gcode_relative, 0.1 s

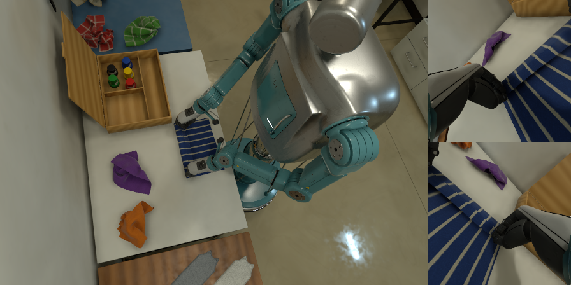R 372 -141 22, 0 0 -100, 100 1 0, 0, tips 12 42 123, 21 48 124, 4 54 125. L 373 78 22, 0 0 -100, -100 -1 0, 1, tips 16 -41 122, 21 -57 124, 4 -58 124. Base. Camera 531 404 1275, -20 -33 -92, -96 23 12

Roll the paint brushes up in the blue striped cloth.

T1 G91 G1 X-0.4 Y0.6 Z0.8 A0.0 B0.0 C0.0 S27.0
T1 M100 (thumb) -0.6 -3.5 0.1
T1 M100 (index) 0.2 -1.4 -0.8
T2 G91 G1 X-1.1 Y-0.1 Z0.7 A0.0 B0.0 C0.0 S29.8
T2 M100 (thumb) -0.1 1.5 0.2
T2 M100 (middle) -0.1 -2.6 -0.2
